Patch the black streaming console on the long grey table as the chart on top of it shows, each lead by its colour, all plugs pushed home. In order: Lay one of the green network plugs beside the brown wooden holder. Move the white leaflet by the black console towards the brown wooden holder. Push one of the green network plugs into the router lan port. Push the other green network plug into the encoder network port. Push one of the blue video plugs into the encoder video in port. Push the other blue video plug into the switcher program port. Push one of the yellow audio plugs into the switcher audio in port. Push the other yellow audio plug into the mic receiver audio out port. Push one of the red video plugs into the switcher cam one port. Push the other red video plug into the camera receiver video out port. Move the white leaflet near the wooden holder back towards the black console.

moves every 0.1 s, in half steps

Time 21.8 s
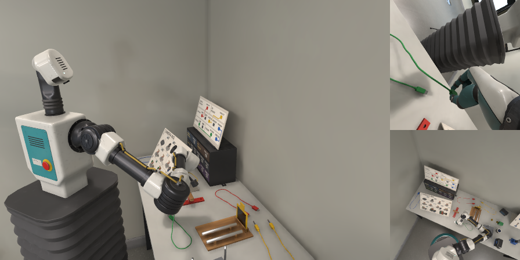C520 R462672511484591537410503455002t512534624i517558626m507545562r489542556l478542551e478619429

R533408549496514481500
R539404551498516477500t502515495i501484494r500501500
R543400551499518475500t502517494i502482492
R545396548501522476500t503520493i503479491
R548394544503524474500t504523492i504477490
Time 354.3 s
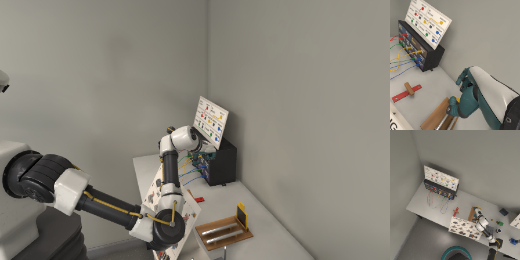C520 R506622491501596527571480568020t517522607i517572608m506543574r490540566l479539559e475626395

Rt501488514i500516515m499505524r500497513l501498506
Rt500476517i501527515m498530544r498514542l500502529
Rt499471510i503524508m495553542r495550553l496528547
Ri505513502m496552523r498566537l493557537
Rt498491499i504505499m501533505r500550511l493561510
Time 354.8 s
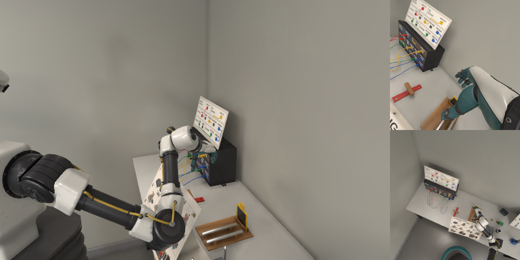C520 R506622491501596527571480568095t516490624i520603625m501597626r487594624l474580610e475626395

Rt499496499i502503499m502515499r502519498
Rr500507498
Rm501502500l500504498
hold
Rr500501500
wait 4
R491500500499502506500t500516502i500492500m500489500r500489500l500493504
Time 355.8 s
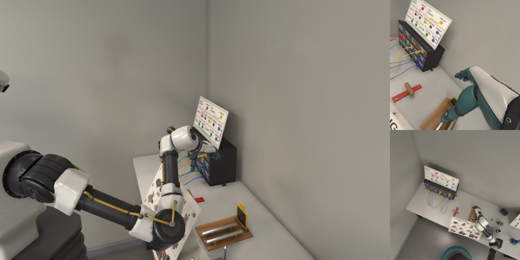C520 R506622491501596527571480568096t515488623i521601626m504606625r487607622l472604602e475626395

R486506497498504512500t500517502i500491500m500488500r500488500l500491505
R479514493496508525500t500515501i500490500m500488500r500489500
R472522489494512536500t500510500i500491499m500488500r500488500l501490504
R463526484491516545500t499511499i500490499m500488500r500488500l501489503
R454528480487520550500t499512500i500490500m500488500r500488500l501489502
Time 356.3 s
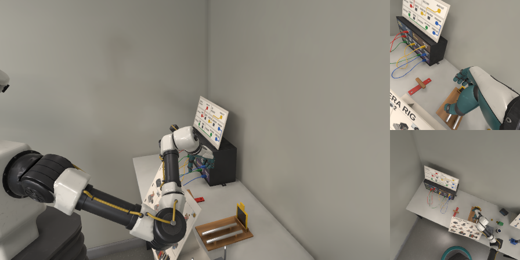C520 R499627489480595524579501562060t515510625i521585625m504586625r487587622l473589609e476624394

R452526474482522550500t500511500i500488500m500488500r500488500l500489500
R451522473481522549500t501500500i500496500m500495500r500494500l500494499
R453518473481522544500t501508498i500495499m500498499r500494500l500494499
R460512474482520538500t500502500i500495500m500495500r500495500l500497500
R472508480486514526500t500503500i500496500m500495500l500496500
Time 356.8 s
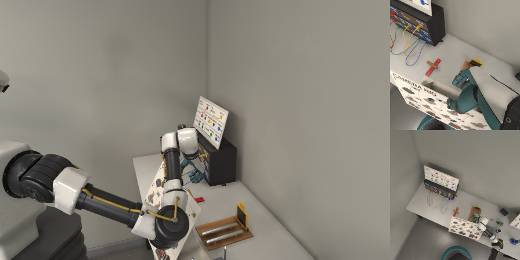C520 R487633482447583517580542542038t516522624i521574625m504575625r487574622l473576609e479620391

R483502486490508515500t499501501i500498501
R489500494t501514497i500493499m500498499
R494496499t500501500i500499500m500500501
Rm500500501
R497496501499500502500
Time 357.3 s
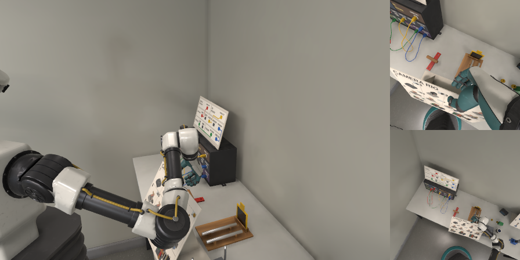C520 R484633480442580516579549537031t515525624i521570625m504572626r487572622l473574609e479619390

hold
R497498501500500500500
hold
hold
Rt500495500i500504500m500504499r500504500l500504500
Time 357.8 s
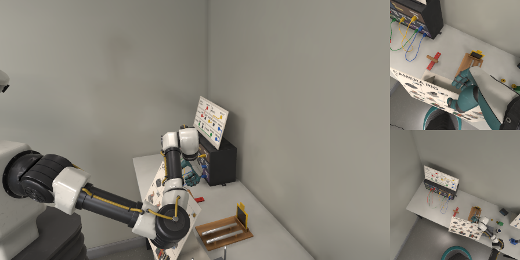C520 R484633480442580516578550537034t515523624i521571625m504572626r487572622l473574609e479619391

hold
Rm500503500
hold
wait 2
R495504504
R491514509
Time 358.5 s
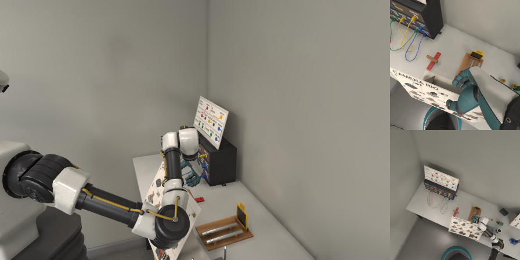C520 R484634480442580516578550537042t515518624i521575625m504575625r487576622l473577609e479619391

R484526512
R480532512
R474534511
R473534508
R477528506
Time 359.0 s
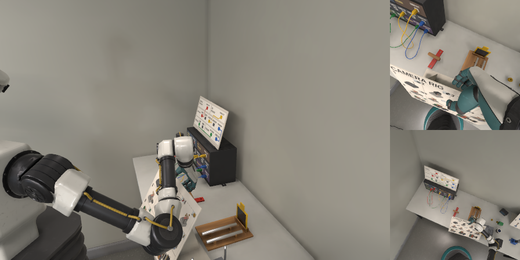C520 R479643483442580516578550537042t515518624i521575625m504575625r487576622l473577609e473629394

R482520504
R487508502
hold
R497498501
R497498501
Rt500506500i500495500m500495500r500495500l500494500
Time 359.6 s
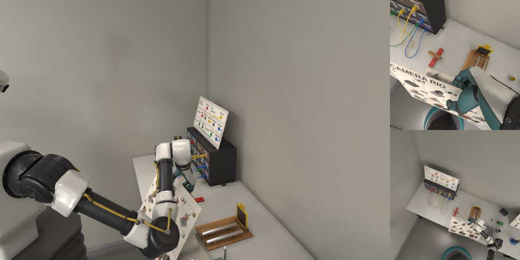C520 R478645483442580516578550537042t515518624i521575625m504575625r487576622l473577609e471632395

hold
Rt500505500i500495500m500495500r500495500l500495500
Rt500504500i500495500m500495500r500495500l500495500
Rt500504500i500495500m500495500r500495500l500495500
Rt500504500i500495500m500495500r500495500l500495500
